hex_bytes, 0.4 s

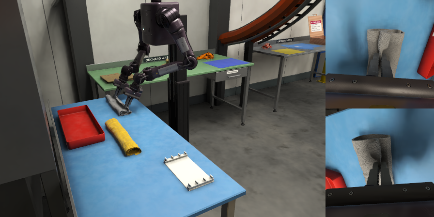R -374 639 1796, -44 87 -23, 78 50 37, 5. L -266 639 1583, -44 87 -23, -79 -50 -37, 5. Base. Camera 677, -1 39 92, 100 3 0

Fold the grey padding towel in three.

7FE8088018008008009858017F78007EC7FA7FC982800800800
